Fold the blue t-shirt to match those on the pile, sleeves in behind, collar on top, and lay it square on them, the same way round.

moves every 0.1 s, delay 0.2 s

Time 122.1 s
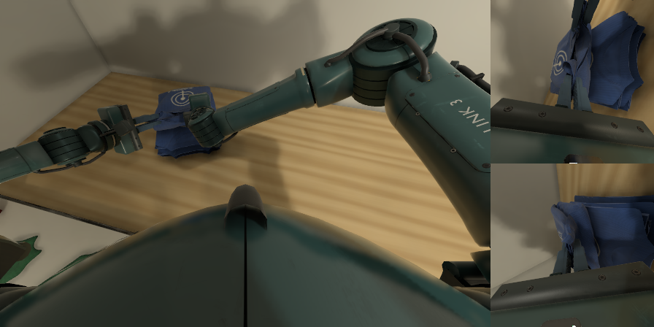C554 R464592365472546584509589454007e547532314 L436590355547537580509588454006e366550253 E500554

R502509491 L501511490e502515488
R502509491 L502510490e503515488
R502508492501500501500 L502510490501500501500
R501508492 L501509491
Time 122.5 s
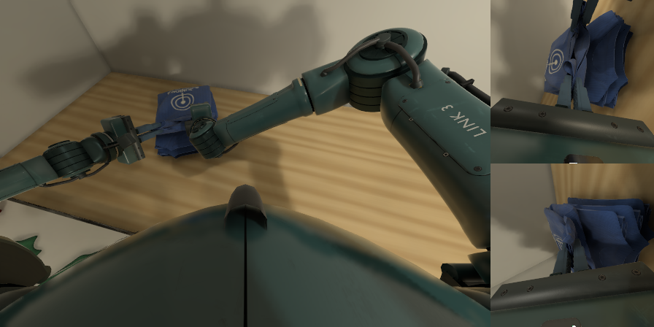C554 R465596361472546585509589455007e546534314 L437594351547536580509589455006e367556249 E500554

R501505495 L501506495
R500502498
L500500500
hold
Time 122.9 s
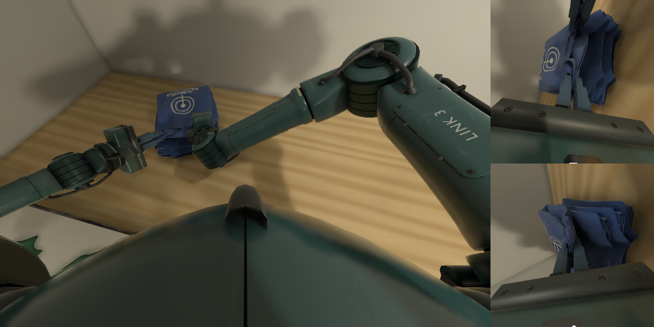C554 R465599358472545585508589456007e546537314 L437598347547536581508589456006e368561245 E500554

hold
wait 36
R501501498 L500501498
R501501497 L501501497
R501502496 L502502496
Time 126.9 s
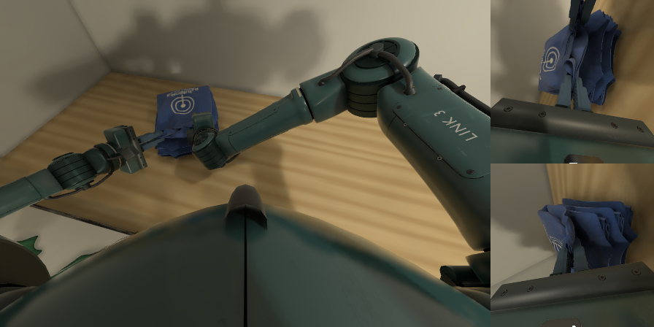C554 R465599358472545585508589456007e546537314 L437598347547536581508589456006e368561245 E500554

R501502496 L501502496e502508493
R502502495e499498500 L501502496
R502502495 L501502496
R501501496 L501501496
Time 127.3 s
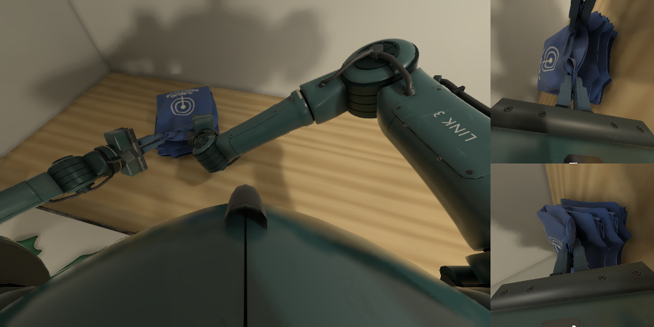C554 R466600356472545585508589456007e546537314 L438599346547536580508589455006e368562243 E500554

R501502496 L501502496
hold
hold
hold
